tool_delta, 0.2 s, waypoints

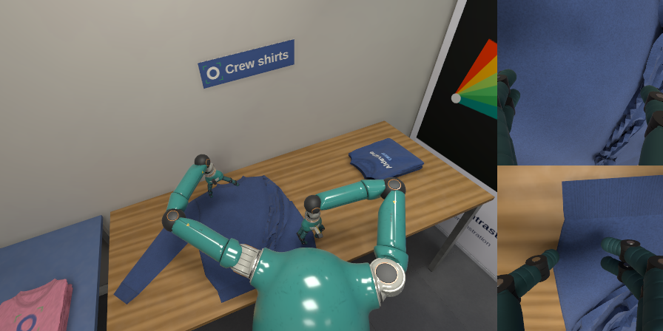R 156 1092 690, -1 100 0, -94 -1 -34, 44, tips 0 -31 145, 12 30 146, -12 30 146. L -247 1024 966, 24 96 14, 96 -26 13, 126, tips 0 75 145, 12 -74 147, -12 -74 147. Base. Camera 1185, -8 67 74, 99 11 0

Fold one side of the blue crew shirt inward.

R501499499500500499499t500499500i500500500m500501500 L539522562495497490500 B500500500
